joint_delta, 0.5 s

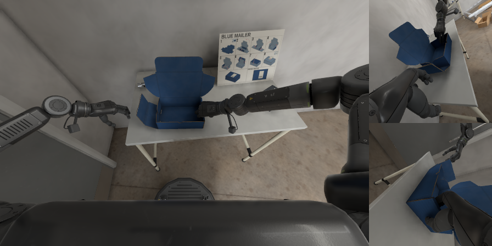R joints 98 39 -133 101 -21 1 68, 487 -98 40, 47 10 -88, -5 99 9, 4, tips 14 38 124, 23 57 125, 6 57 125, -10 43 56, -22 41 51. L joints 30 77 -42 106 110 -43 -50, 417 312 94, 10 -15 -98, -54 82 -18, 63, tips 15 -8 125, 24 -85 125, 6 -87 125, -10 -40 66, -22 -39 60. Torso joints 292. Base. Head 0 55. Camera 81 1 589, 54 0 -84, 0 -100 0

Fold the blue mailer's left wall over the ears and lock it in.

R486499506492498504497496t503522491i499492497m500491496r500500500l500500500 L410457548463641585333497t500499499i499501500m500503500r500500500l500500500 B500500500
